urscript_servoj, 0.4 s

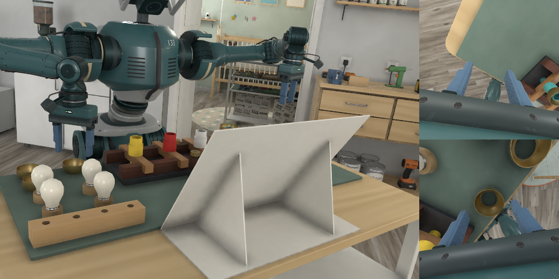R joints 115 85 -119 137 -91 85 -84, 298 -313 71, 0 1 -100, -71 -71 -1, 73. L joints 119 81 -101 114 -78 104 -127, 362 386 190, 0 -1 -100, 34 -94 1, 56. Torso joints 315. Base. Camera 1290 -630 444, -76 58 -30, 58 81 10
servoj([2.0137, 1.4795, -2.0760, 2.3875, -1.5863, 1.4912, -1.4586]) # right
rq_move(86) # right
servoj([2.0801, 1.4186, -1.7638, 1.9904, -1.3688, 1.8158, -2.2086]) # left
rq_move(126) # left
set_torso([0.315])
set_base([0.000, 0.000, 0.0000])

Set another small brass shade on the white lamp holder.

servoj([1.9775, 1.4714, -2.0948, 2.3862, -1.6329, 1.4606, -1.4496]) # right
